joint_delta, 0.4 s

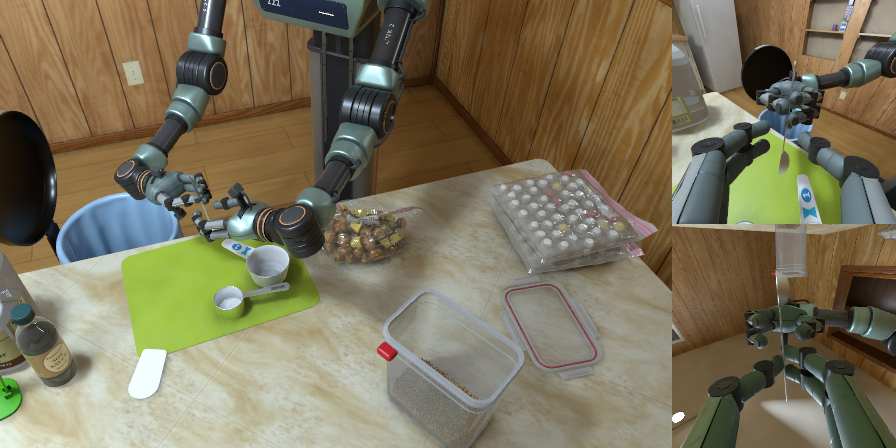R joints 30 -5 47 108 -80 162, 607 27 231, 20 92 32, -98 22 0, 0, tips 0 -7 144, 12 6 146, -12 6 146. L joints 48 4 40 73 -100 -4, 615 59 209, -13 -93 -33, -99 13 3, 30, tips 0 24 146, 12 -23 147, -12 -23 147. Torso joints 730. Camera 1221 633 974, -63 -32 -71, -45 89 0

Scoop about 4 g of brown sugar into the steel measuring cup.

R520503510404557478500t500514492i500488495m500489495 L374525764464647831501t500501500i500500500m500500500
